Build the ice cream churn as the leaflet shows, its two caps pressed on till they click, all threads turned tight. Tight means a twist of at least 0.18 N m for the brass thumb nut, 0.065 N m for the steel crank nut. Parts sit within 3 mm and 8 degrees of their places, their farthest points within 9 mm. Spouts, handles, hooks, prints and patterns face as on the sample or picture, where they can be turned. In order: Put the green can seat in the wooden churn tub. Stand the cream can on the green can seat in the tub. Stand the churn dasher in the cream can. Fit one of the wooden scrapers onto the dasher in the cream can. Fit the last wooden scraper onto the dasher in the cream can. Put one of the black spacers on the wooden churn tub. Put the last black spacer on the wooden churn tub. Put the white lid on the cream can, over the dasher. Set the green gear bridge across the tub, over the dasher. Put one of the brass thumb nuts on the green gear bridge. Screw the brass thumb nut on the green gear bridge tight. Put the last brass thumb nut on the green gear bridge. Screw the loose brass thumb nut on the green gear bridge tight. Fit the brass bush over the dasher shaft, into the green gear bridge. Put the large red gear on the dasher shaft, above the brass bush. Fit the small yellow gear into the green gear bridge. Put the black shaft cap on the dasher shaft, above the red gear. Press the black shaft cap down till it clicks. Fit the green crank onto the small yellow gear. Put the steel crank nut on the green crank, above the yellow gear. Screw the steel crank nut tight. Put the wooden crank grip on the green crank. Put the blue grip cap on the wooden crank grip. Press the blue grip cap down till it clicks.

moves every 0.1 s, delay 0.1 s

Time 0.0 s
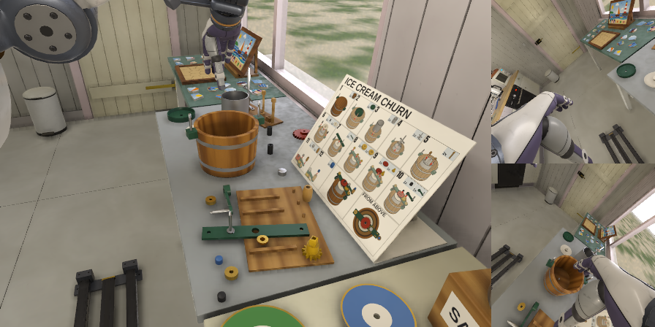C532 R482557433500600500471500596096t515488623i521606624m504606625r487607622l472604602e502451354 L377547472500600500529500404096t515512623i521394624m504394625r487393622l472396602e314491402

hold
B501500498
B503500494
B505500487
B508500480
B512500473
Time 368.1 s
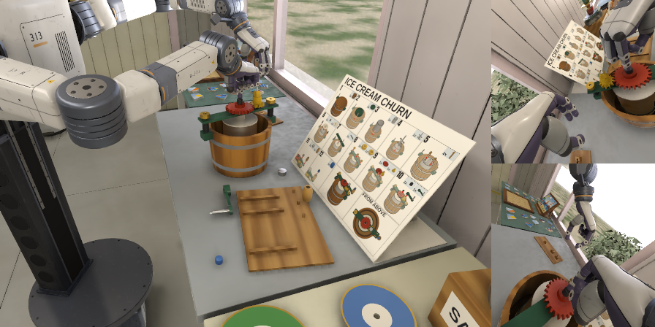C532 R495584477506597524545476586000t521544580i517551625m506544574r490540566l478539560e437554377 L506581521500600500416500554034t515478624i524429625m506429626r490460566l478461559e422531586

Ri501495498
R501516497497500502500i501493498
R501517498495500503500
R501517497494500504500i501494498
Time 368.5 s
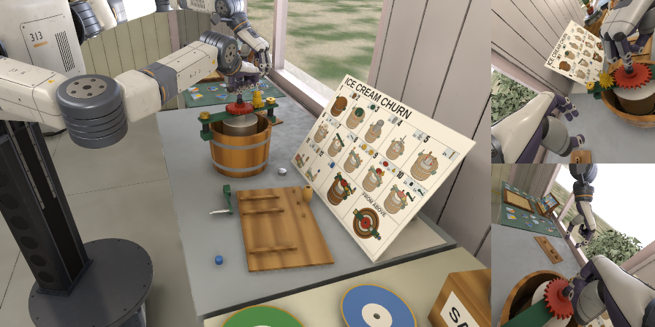C532 R495584477506597523545476586000t521544580i517550625m506544574r490540566l478539560e437554377 L506581521500600500416500554034t515478624i524429625m506429626r490460566l478461559e422531586

R501518497493500504500
R502519497493499504500i501492497
R502520497493499504500
R502521497493500504500
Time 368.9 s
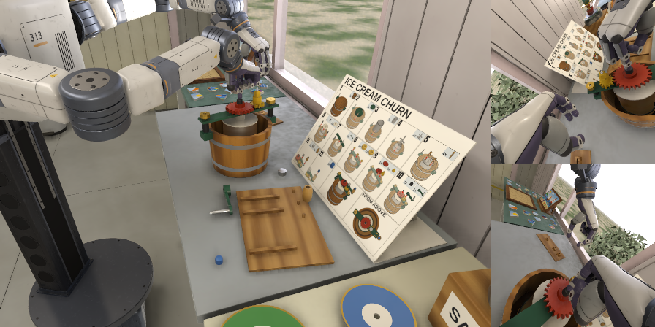C532 R495584477503598518545483588000t521544580i517550625m506544574r490540566l478539560e438552380 L506581521500600500416500554034t515478624i524429625m506429626r490460566l478461559e422531586

R501521496i501492497
Ri501491497
hold
hold
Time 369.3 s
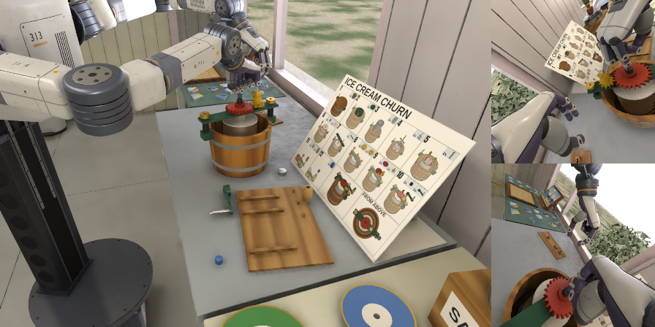C532 R495584477502599515546485588000t521544580i517548625m506544574r490540566l478539560e439551381 L506581521500600500416500554034t515478624i524429625m506429626r490460566l478461559e422531586

R501518496
R501515496
R500512497
R500509497
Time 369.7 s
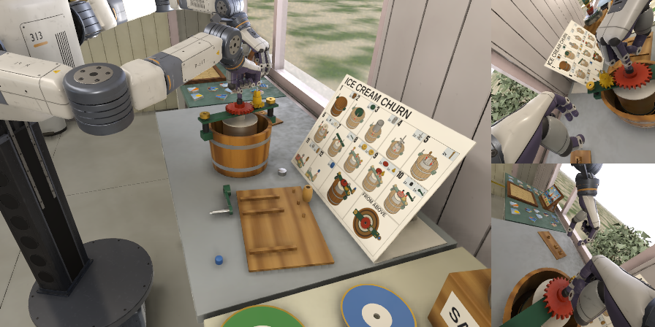C532 R495584477501599515546486588000t521544580i517547624m506544574r490540566l478539560e439550381 L506581521500600500416500554034t515478624i524429625m506429626r490460566l478461559e422531586

R500506497
R500504497i501495498
R500501498
R500499499i501494498
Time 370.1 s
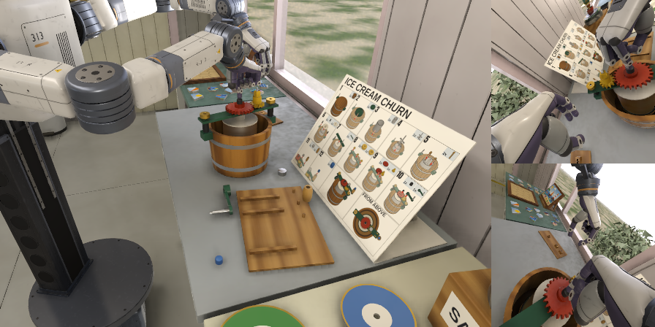C532 R495584477500599514546488588000t521544580i517547624m506544574r490540566l478539560e439550382 L506581521500600500416500554034t515478624i524429625m506429626r490460566l478461559e422531586

R500495499
R499492499
R499492500i500499499
Ri500501501
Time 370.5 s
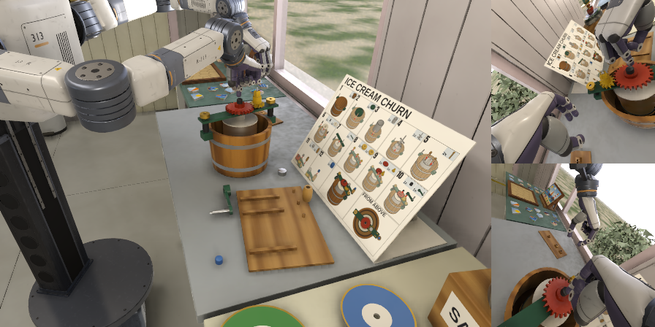C532 R495582477500599513546488588000t521544580i518544623m506544574r490540566l478539560e439548382 L507581521500600500416500554034t515478624i524429625m506429626r490460566l478461559e422531586

Ri499504501
Ri500502501
Ri499503501
R500495500e500494499
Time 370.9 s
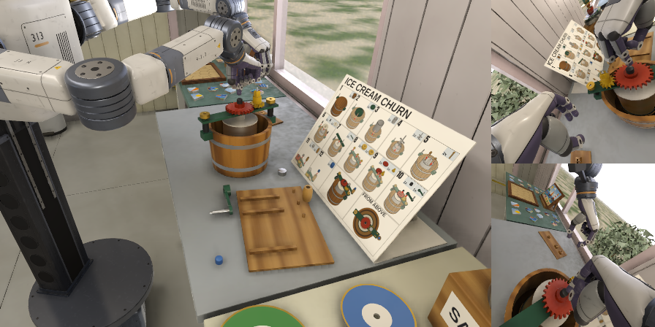C532 R495582477500599513546489588000t521544580i517547624m506544574r490540566l478539560e439548382 L507581521500600500416500554034t515478624i524429625m506429626r490460566l478461559e422531586

R500486500
R501482500
hold
R500497500
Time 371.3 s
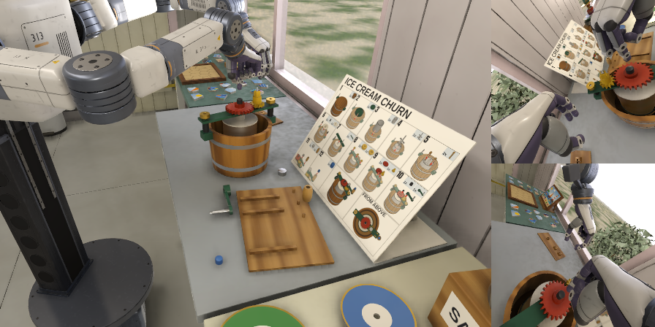C532 R495576477500599513546488588000t521544580i517548624m506544574r490540566l478539560e439545382 L506581521500600500416500554034t515478624i524429625m506429626r490460566l478461559e422531586

hold
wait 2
B500500501
B502496507
R500500500 B505489518
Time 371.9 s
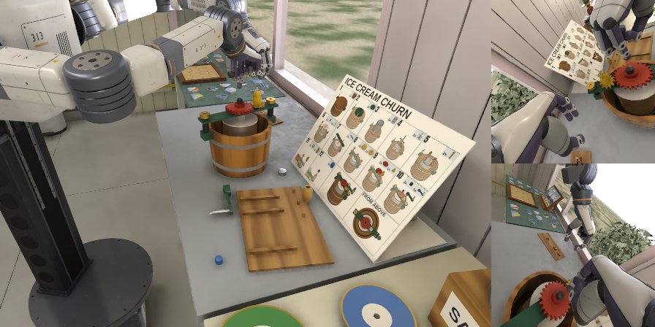C532 R495577477500599513546488588000t521544580i517548624m506544574r490540566l478539560e440545382 L506581521500600500415500553034t515478624i524429625m506429626r490460566l478461559e422531586

B510481532
B513473545
B515465557
B516458567
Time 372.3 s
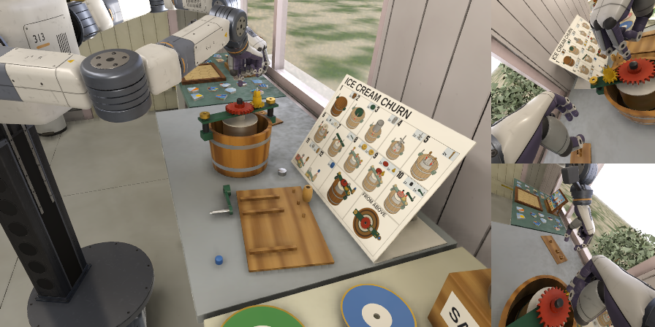C532 R496577483499599513537489592000t521544580i517548624m506544574r490540566l478539560e452545383 L503582528500600500411500545034t515478624i524429625m506429626r490460566l478461559e410531583

B516453573
B515449578
B513447580
B509447581
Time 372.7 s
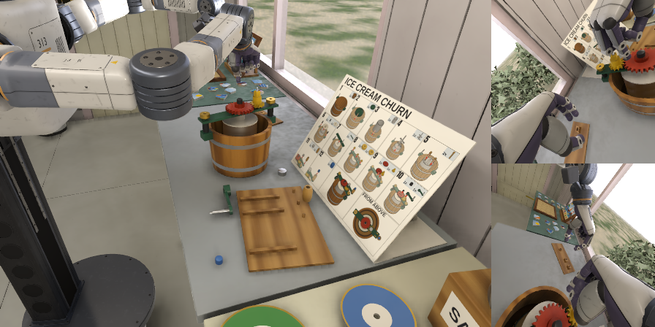C532 R493577493496599512516489598000t521544580i517548624m506544574r490540566l478539560e472545386 L490581538500600500403500525034t515478624i524429625m506429626r490460566l478461559e387531572

B505449577
B503452572
B501457565
B498464554
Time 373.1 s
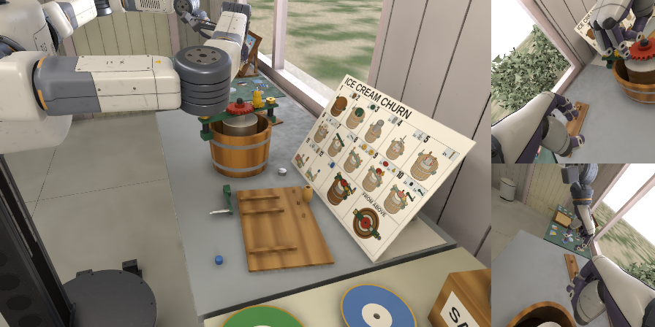C532 R483576501494599511495489599000t521544580i517548624m506544574r490540566l478539560e485545392 L471581544500600500400500504034t515478624i524429625m506429626r490460566l478461559e363531556

B497472543
B497481530
B498489517
hold
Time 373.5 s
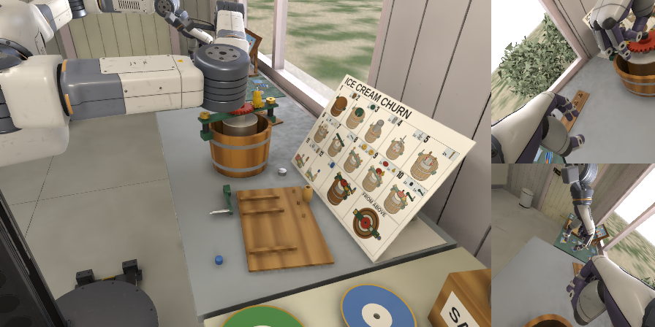C532 R476576503492599510484488598000t521544580i517548624m506544574r490540566l478539560e489545394 L459581545500600500400500492034t515478624i524429625m506429626r490460566l478461559e352531547

hold
hold
hold
hold
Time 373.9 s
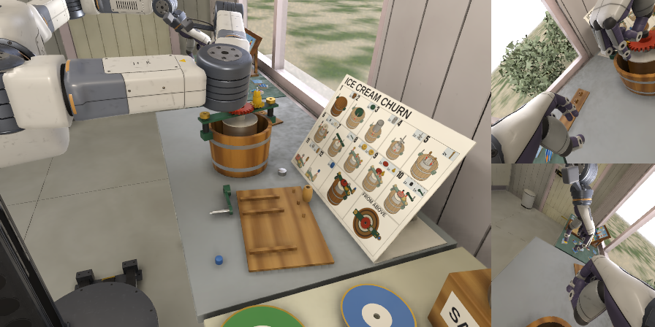C532 R476577503492599510484489598000t521544580i517548624m506544574r490540566l478539560e489545394 L459582545500600500400500492034t515478624i524429625m506429626r490460566l478461559e353531547

hold
hold
hold
hold
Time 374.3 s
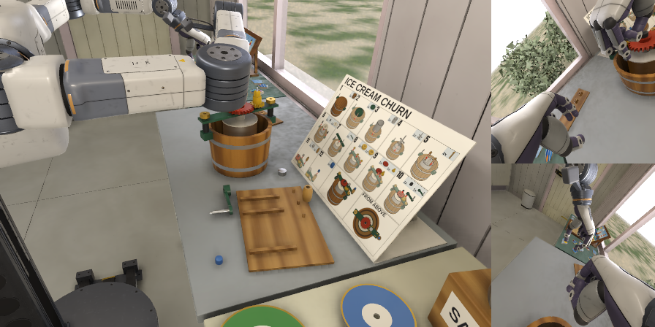C532 R476577503492599510484488598000t521544580i517548624m506544574r490540566l478539560e489545394 L459581545500600500400500492034t515478624i524429625m506429626r490460566l478461559e353531547

hold
Rt500500502i500503501
Rt499499516i498517504
Rt497482538i497538504
Rt495454540i498547499
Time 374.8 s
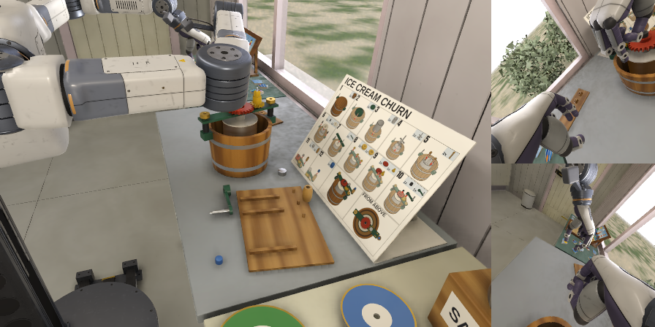C532 R476577503492599510484488598000t520544591i516559627m506544574r490540566l478539560e489545394 L459581545500600500400500492034t515478624i524429625m506429626r490460566l478461559e353531547

Rt496450525i500534497l501500500
Rt498464506
Rt499483498i500513497
Rt499493498
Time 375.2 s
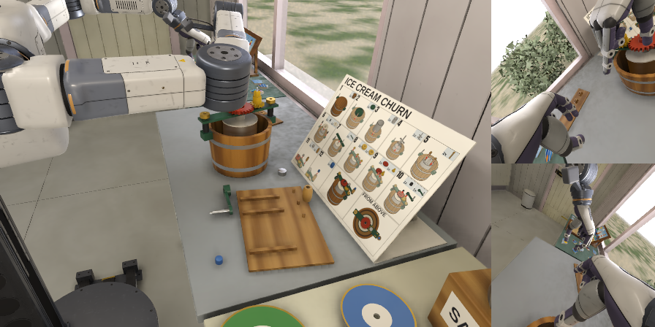C532 R476577503492599510484488598066t516491624i515601625m506544574r490540566l479539560e489545394 L459581545500600500400500492034t515478624i524429625m506429626r490460566l478461559e353531547

hold
hold
Rt500499500
hold
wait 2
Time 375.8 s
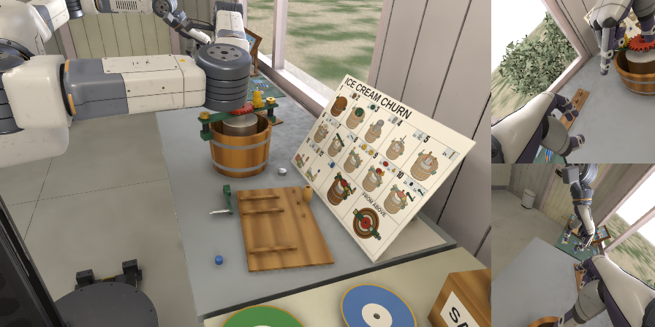C532 R476577503492599510483488598072t515488623i515604624m506544574r490540566l479539560e489545394 L459581545500600500400500492034t515478624i524429625m506429626r490460566l478461559e353531547

R500496491t500510501i500489501 L508494496500504500500
R501493480t500512501i500488501 L517489491500508500500
R503496464499499499500t500514501i500487501 L532489484500513500500
R504504452t500513500i500489500 L542494478500516500500
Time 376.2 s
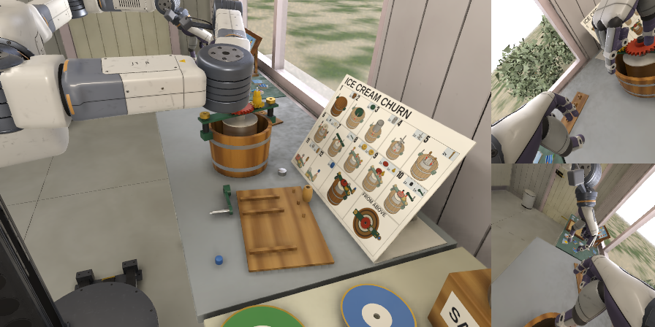C532 R476575499493599510483489598056t515498624i515593625m506544574r490540566l479539560e490545391 L463579543500600500400500498034t515478624i524429625m506429626r490460566l478461559e355530547

R505511443498499499500t500513500i500489500 L553498473500519500500
R505514437498499499500t500512500i500490500e510506440 L559500470500521500500e563500489
R504514434498499499500t500511500i500489500e505505437 L561500469500522500500e568502483
R503515432498499499500t500510500i500488500e501505435 L560500470500522500500e567506478
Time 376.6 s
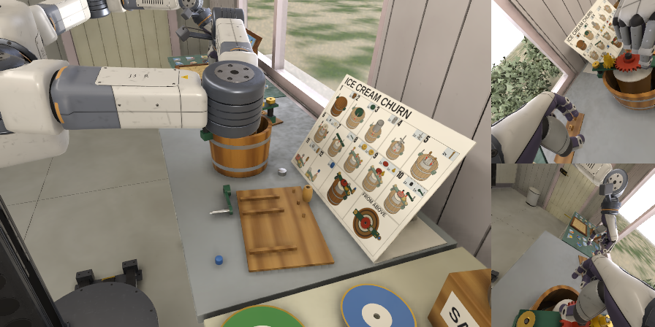C532 R478579477494599508482491598034t515513624i515580626m506544574r490540566l479539560e494547373 L483578533500600500403500523034t515478624i524429625m506429626r490460566l478461559e375529544

R503515432498499499500t500509500i500488500e496507435 L554501472500521500500e564508474
R504516434498498499500t500509500i500493500e491507436 L546504476500518499500
R504519436498498499500t500502500i500494499e486508437 L534508483500514499500
R503523436498498498500t501517496i502480494m500500498r500500498l500500498e482504438 L523511489500510499500
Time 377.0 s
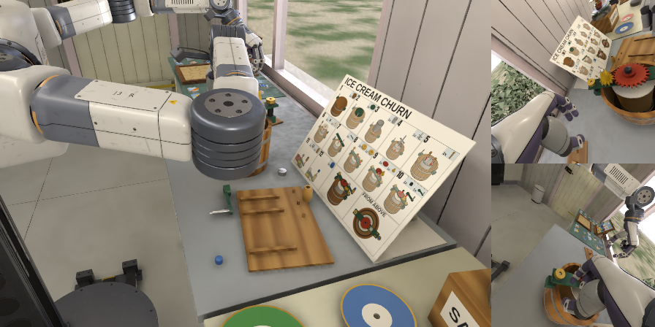C532 R479585452496600506480493598016t515525625i515567626m506544574r490540566l479539560e493549348 L502579523500600499412500548034t515478624i524429625m506429626r490460566l478461559e399532535

R502529438499499490500t500503499i500495499m500500501r500500499l501500500e476505436 L511509495
R500535440501499482500t501515496i502488496m500500499r500500498l500500499e470505435 L504505498
R499541446503499476500t499495502i498511503m500500501r500500501l500500501e466504440
R498548452504499475500m500500501
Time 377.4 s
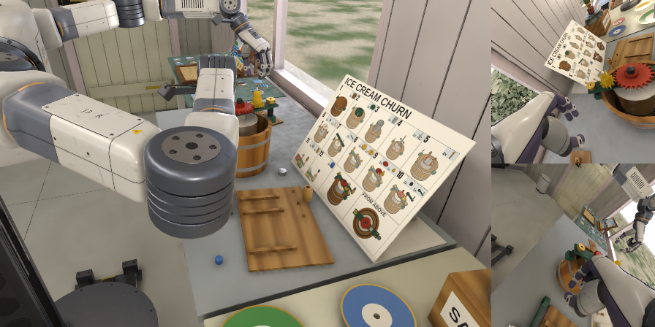C532 R480598426515599507478496597000t516536622i517555623m506544573r490540565l478539559e481552318 L507582520500600499415500553034t515478624i524429625m506429626r490460566l478461559e407534530

R499552462504500476500
R499554471503500478500
R498552480503500478500i500501500
R498549488504499477500e481530489 L500500501
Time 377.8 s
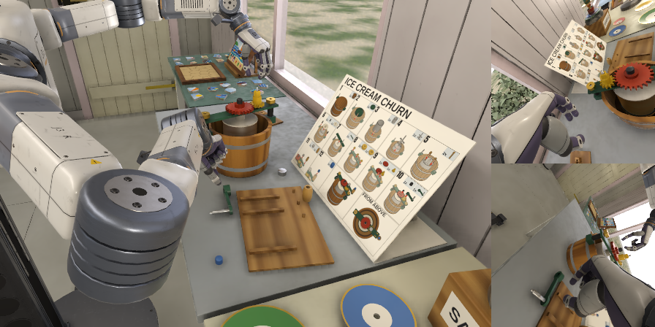C532 R481615415540591511477498597011t515528625i515565626m506544575r490540566l478539559e472554307 L507582521500600500415500553034t515478624i524429625m506429626r490460566l478461559e407534530

R497543493504499476500e481537493
R498536496505500476500e480539497
R498525498504500480500
R499512500503500488500
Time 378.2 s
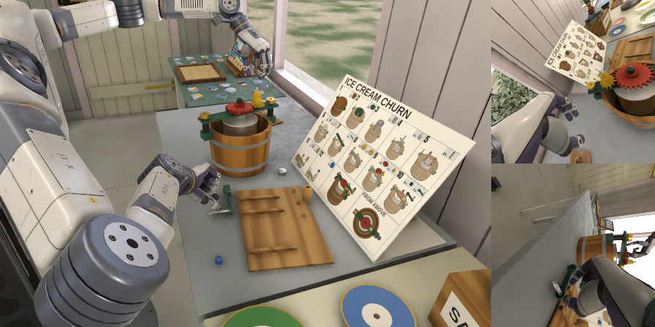C532 R480631412567572516477500597012t515528625i515565625m506544575r490540566l478539560e463569303 L507581521500600500415500553034t515478624i524429625m506429626r490460566l478461559e407534530

hold
hold
hold
R501503500
R502507501500501501500
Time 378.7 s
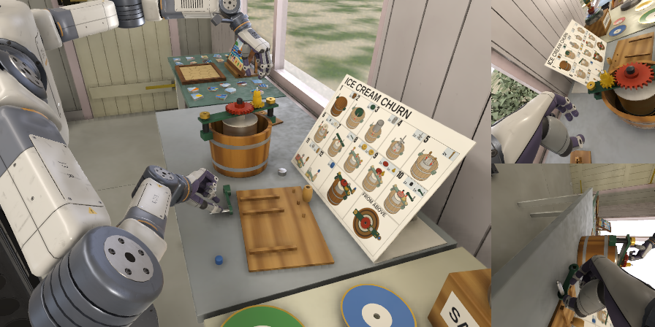C532 R480632412570569517476500597012t515528625i515565625m506544575r490540566l478539560e462571304 L507582521500600500415500553034t515478624i524429625m506429626r490460566l478461559e407534530

R502511501
R501513501
R500513500
R500511500
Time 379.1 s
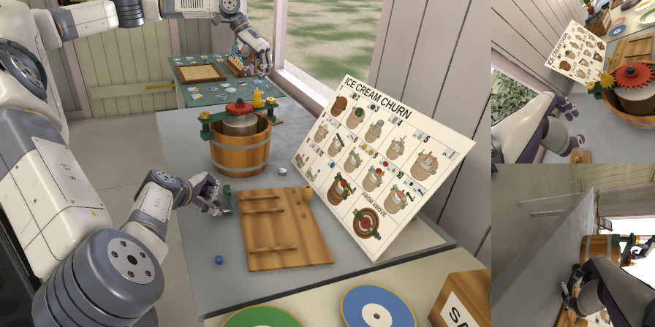C532 R481636413570570516477500597012t515528625i515565625m506544575r490540566l478539560e462573305 L507582521500600500415500553034t515478624i524429625m506429626r490460566l478461559e407534530

hold
hold
R500500500
Rt500506500i500495500
hold
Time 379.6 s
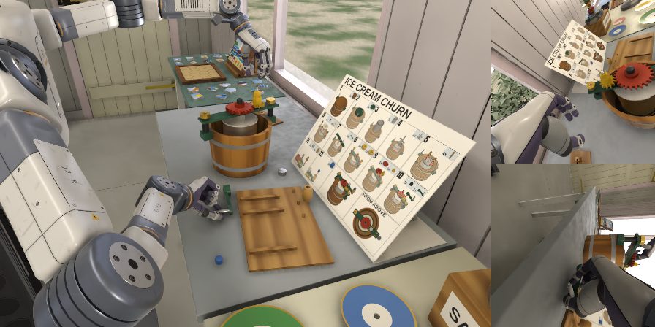C532 R481638413570570517477500597011t515528625i515565625m506544575r490540566l478539560e462574305 L507582521500600500415500553034t515478624i524429625m506429626r490460566l478461559e407534530

Rt500506500i500494500
Rt501505500i501494500
Rt501505500i501494500
Rt500505500i501494500
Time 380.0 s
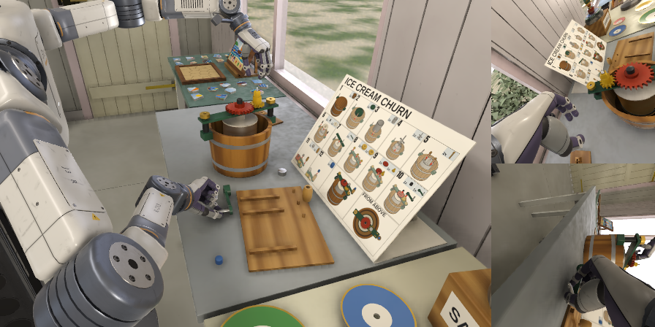C532 R481638413570570516477500597001t515535625i516558626m506544574r490540566l478539560e462574305 L507582521500600500415500553034t515478624i524429625m506429626r490460566l478461559e407534530

Rt500504499i500496499
Rt500508496i501491496m500500498r500500498l501500498
Rt501513494i502487494m500500497r500500497
Rt501513495m500500497r500500497l501500497
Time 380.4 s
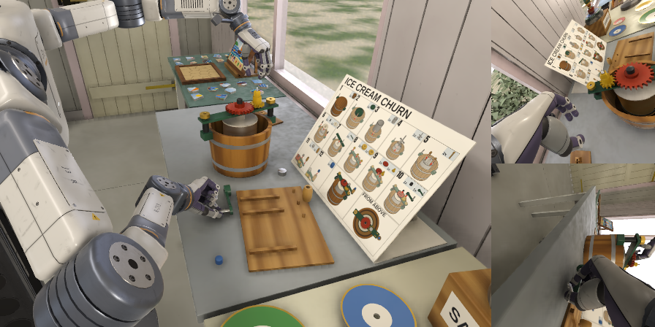C532 R481638413570570517477500597000t515536624i516556626m506544573r490540565l479539558e462574305 L507582521500600500415500553034t515478624i524429625m506429626r490460566l478461559e407534530

Rt501513496m500500497r500500497
Rt501511497i501490497m500500497r500500497l501500497
Rt501507498i501494498m500500497r500500497
Rt501505499i501495499m500500497r500500497l500500498
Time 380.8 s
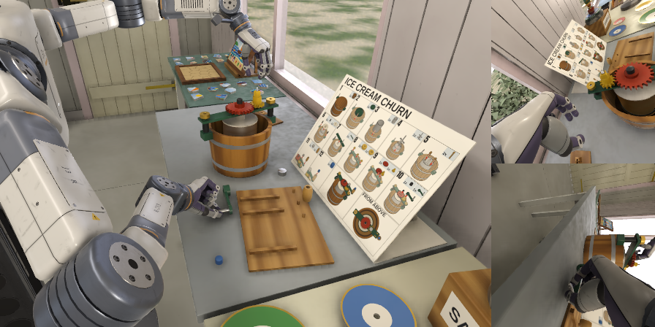C532 R481638413570570517477500597000t515537624i516556626m506544570r490540561l479539555e462574305 L507582521500600500415500553034t515478624i524429625m506429626r490460566l478461559e407534530

Ri501494498m500500497r500501498l500501499
Rm500500497l500501499
R500499500500500504500t501506498r500502499
R501496499499500512500
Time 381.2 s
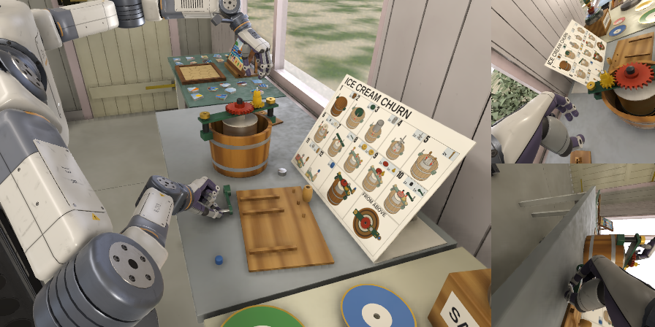C532 R481638413570570516477500597000t515536625i516556626m506544566r490541559l479540553e462574305 L507582521500600500415500553034t515478624i524429625m506429626r490460566l478461559e407534530

R502493499499500518500
R502492499498500522500
R501493499498500522500t501507498l500501500
R503493499498500522500
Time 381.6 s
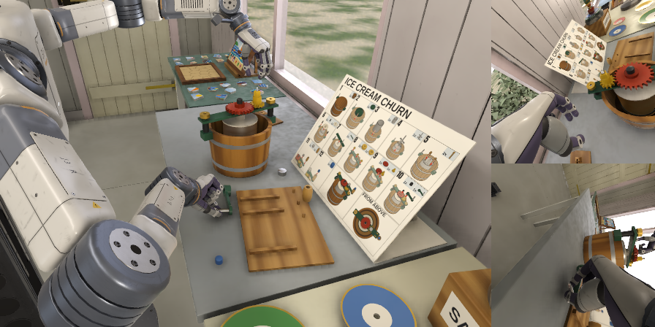C532 R481636412552584515478496597000t515536624i516556626m506544566r490542558l479540553e466566305 L507582521500600500415500553034t515478624i524429625m506429626r490460566l478461559e407534530

R503493499498500522500t501508498i501494498
R504493499498500522500r499500499l500500499
R503494500498500523500
R504496500498500523500i501493498m500500499
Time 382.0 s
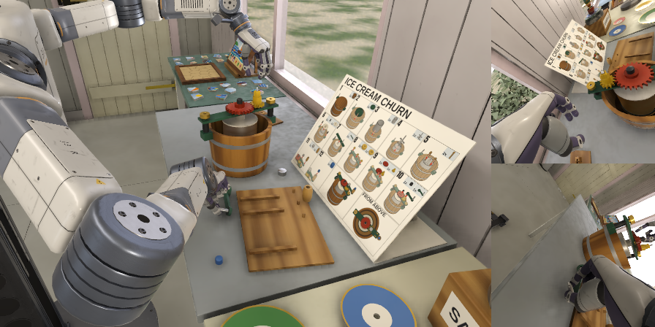C532 R481634412527596513479493598000t515537624i516556626m506544566r490542558l478541553e470559307 L507582521500600500415500553034t515478624i524429625m506429626r490460566l478461559e407534530

R504496500498500522500t501506498i501494498
R504497499497500522500
R504497500498500522500m500500501r500500501l501500501
R504498500498500523500
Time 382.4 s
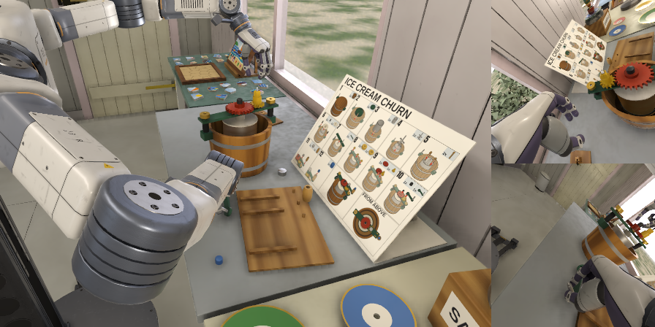C532 R482633411502599510482490598000t515537624i516556626m506544565r490542558l478541552e473557309 L507582521500600500415500553034t515478624i524429625m506429626r490460566l478461559e407534530

R505498500498500523500
R505499500497500522500
R505500500498500522500
R504501500498500522500e509508516
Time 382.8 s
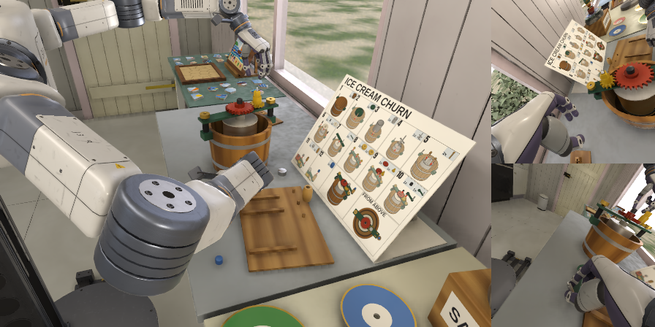C532 R483632411470595507485488598000t515537624i516556626m506544566r490542559l479541553e476561315 L507582521500600500415500553034t515478624i524429625m506429626r490460566l478461559e407534530

R505501500498500522500e509510518
R505502500497500522500
R506503500498500522500
R507504500498500522500
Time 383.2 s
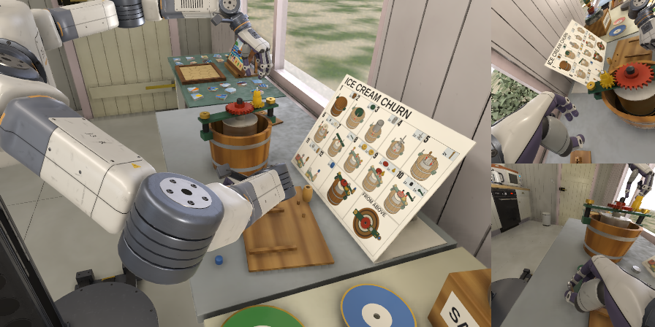C532 R483632411444583505489486598000t516537624i516556626m506544566r490542559l479541553e479566321 L507581521500600500415500553034t515478624i524429625m506429626r490460566l478461559e407534530

R507503500499500517500
R504502500499500509500i501493497
Rt500508498i501491497m500500499r500501499l500500499
Rt500505498i501494498
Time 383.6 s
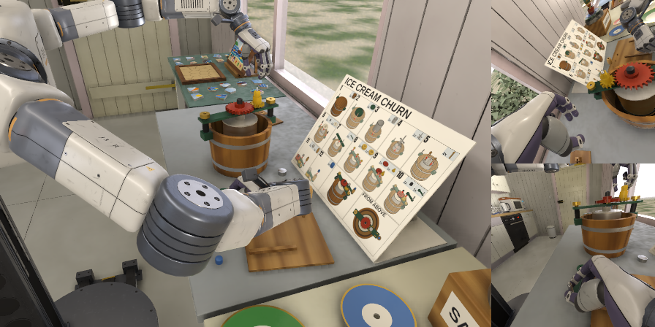C532 R485633411430571504492486599000t516537624i516556625m506544566r490542559l479541553e481569326 L507582521500600500415500553034t515478624i524429625m506429626r490460566l478461559e407534530

R500500500500500500500t500505499
Rt500504499i500496499
Rt500502500i500498500
Rt500499500i500501500
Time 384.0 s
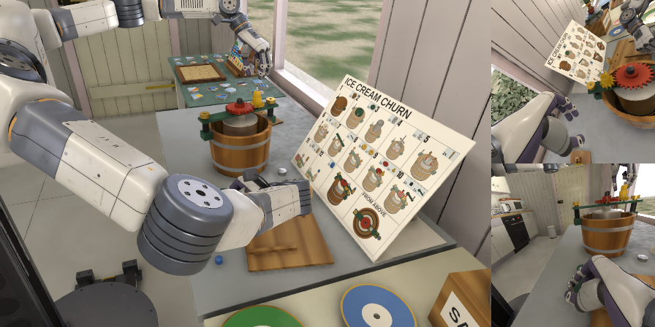C532 R485632411429571504492486599000t515536624i516556626m506544565r490543558l478541552e481569326 L507582521500600500415500553034t515478624i524429625m506429626r490460566l478461559e407534530

Rt500497500i500503500
Rt500495499i499505499
Rt500491500i499510500m500499504r500500502l501498502
Rt500494500i499507500m500499505r500498506l501497503
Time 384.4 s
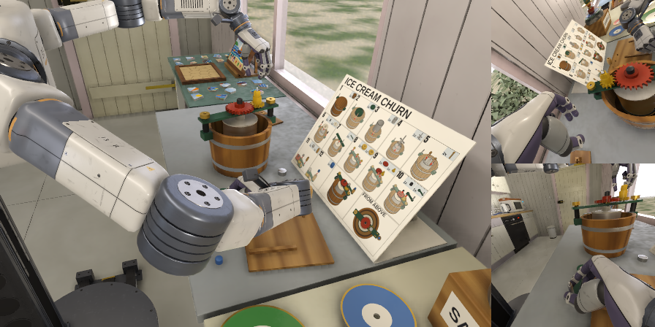C532 R485633411430571504492486599003t515534624i516559625m506544565r490543558l478541552e481569326 L507582521500600500415500553034t515478624i524429625m506429626r490460566l478461559e407534530

Rm500500503l500499505
R501498500m500500502r500500503l500500504
R507490500m500500502r500500502
R514480499r500500502l501500502
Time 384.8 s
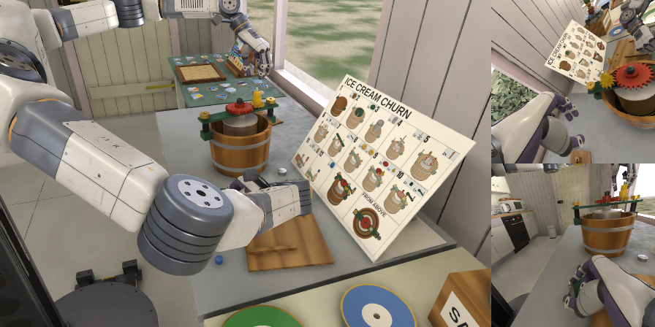C532 R485632411429571504492486599012t515528624i515566625m506543570r490541563l478539558e481569326 L507582521500600500415500553034t515478624i524429625m506429626r490460566l478461559e407534530

R518475499m500500502
R516477499m500500502l500500501
R510485500m500500502r500499501
R504493500m500500502
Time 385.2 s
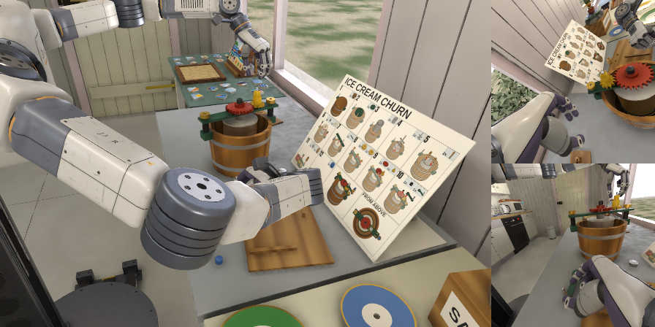C532 R491625411430571504492486599013t515527624i515566625m506543572r490541565l479539559e482566326 L507582521500600500415500553034t515478624i524429625m506429626r490460566l478461559e407534530

Re502496501
hold
Rm500501501
hold
